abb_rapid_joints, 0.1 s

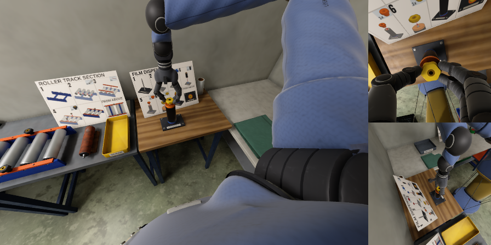R joints 123 41 -116 121 -75 19 -77, 650 -206 198, 0 0 -100, -44 -90 0, 34, tips 0 -28 176, 15 28 178, -15 29 178. Torso joints 652. Camera 126 -41 625, 59 -29 -76, -44 -90 0
MoveAbsJ [123.1,40.9,-115.9,121.1,-74.9,19.2,-76.8], vmax, fine, tool0;
g_MoveTo 33.7;
Set_thumb [0.0,-27.8,176.2];
Set_index [15.2,27.7,177.6];
Set_middle [-15.2,29.2,177.9];
Set_torso [652.5];

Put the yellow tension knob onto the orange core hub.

MoveAbsJ [122.0,41.2,-114.5,120.9,-75.9,18.9,-52.5], vmax, fine, tool0;
g_MoveTo 18.9;
Set_thumb [0.0,-15.7,172.4];
Set_index [15.2,19.1,175.4];
Set_middle [-15.2,17.7,174.9];
